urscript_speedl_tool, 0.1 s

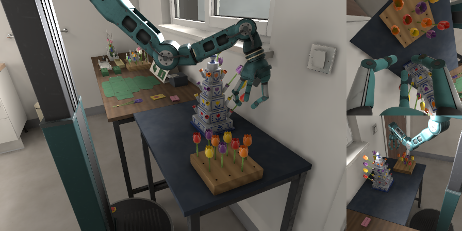R 240 350 747, -13 98 13, -69 -19 69, 39, tips 0 -28 152, 24 14 152, -24 14 152. Base. Camera 608, -3 46 89, 100 7 0

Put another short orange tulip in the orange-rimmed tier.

speedl(in_tool([0.179, -0.130, 0.104, 0.29, 0.01, 0.13]), a=5)
rq_move(188)
set_thumb([0.000, 0.000, 0.000])
set_index([0.000, 0.000, 0.000])
set_middle([0.000, 0.000, 0.000])
set_base([0.000, 0.000, 0.00])
